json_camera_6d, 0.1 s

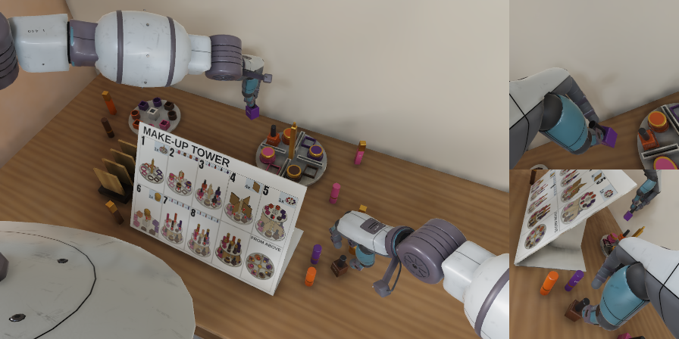R 207 185 870, -3 56 83, -54 -71 46, 18, tips 21 31 153, 23 85 154, 8 54 93. L -7 -201 1077, 4 57 82, -27 80 -54, 1, tips 21 -44 153, 24 -73 155, 9 -56 78. Base. Camera 923, -1 -60 -80
{"right": {"position": [0.207, 0.185, 0.870], "rotation": [-0.840, 0.436, -0.323, -0.542, -0.706, 0.457], "gripper": 0.018, "thumb": [0.021, 0.031, 0.153], "index": [0.023, 0.085, 0.154], "middle": [0.008, 0.054, 0.093]}, "left": {"position": [-0.007, -0.201, 1.077], "rotation": [0.962, 0.202, -0.182, -0.270, 0.797, -0.541], "gripper": 0.001, "thumb": [0.021, -0.044, 0.153], "index": [0.024, -0.073, 0.155], "middle": [0.009, -0.056, 0.078]}, "base": [0.000, 0.000, 0.000]}

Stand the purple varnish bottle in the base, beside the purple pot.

{"right": {"position": [0.206, 0.186, 0.871], "rotation": [-0.841, 0.435, -0.323, -0.541, -0.705, 0.458], "gripper": 0.018, "thumb": [0.021, 0.031, 0.153], "index": [0.023, 0.085, 0.154], "middle": [0.008, 0.054, 0.093]}, "left": {"position": [0.047, -0.201, 1.060], "rotation": [0.995, 0.070, -0.074, -0.099, 0.826, -0.555], "gripper": 0.001, "thumb": [0.023, -0.060, 0.148], "index": [0.026, -0.058, 0.149], "middle": [0.009, -0.056, 0.078]}, "base": [0.000, 0.000, 0.000]}
